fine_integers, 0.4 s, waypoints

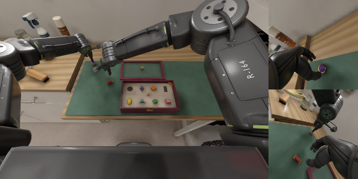R 508 146 125, 2 1 -100, 83 56 2, 29, tips 13 18 104, 20 60 105, 5 61 105, -9 34 56, -18 33 50. L 681 295 65, 2 0 -100, -89 -45 -2, 43, tips 13 -12 104, 20 -67 105, 5 -67 105, -9 -34 56, -18 -33 50. Base. Head 0 57. Camera 125 2 539, 54 0 -84, 0 -100 0
50775,14637,12470,14667,27652,267,2937,1280,1822,10422,2008,5963,10498,519,6076,10523,-861,3379,5564,-1807,3286,5020,68070,29513,6506,-26648,16387,-291,4273,1287,-1163,10392,1994,-6681,10549,542,-6711,10510,-851,-3388,5563,-1811,-3314,5017,0,0,0,-11,10002

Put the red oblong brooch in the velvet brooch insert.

50588,15440,4443,16055,26709,585,2932,1292,1822,10419,1982,6019,10566,517,5883,10520,-863,3381,5572,-1746,3251,4942,68068,29348,6157,-26694,16171,-308,4248,1293,-1154,10393,1992,-6637,10573,540,-6715,10506,-852,-3388,5561,-1792,-3314,5030,-1,-7,0,-9,10002
